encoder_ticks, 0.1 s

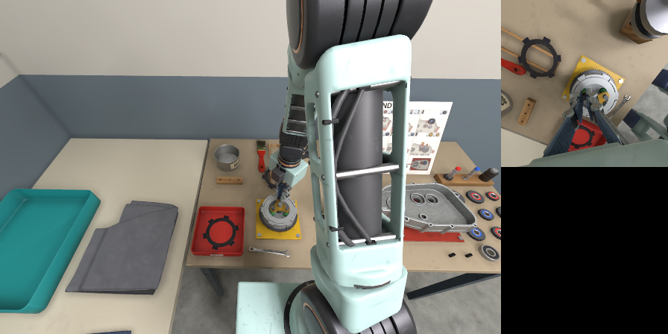R joints -21 28 -17 129 20 26 35, 396 40 119, 0 1 -100, -73 -69 0, 9. Torso joints 401. Base. Camera -3 137 752, 63 1 -77, 2 -100 0
1804,2362,1849,3515,2270,2341,2442,9,401,0,0,2048

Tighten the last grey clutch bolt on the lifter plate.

1765,2366,1806,3517,2302,2346,2562,0,402,0,0,2048
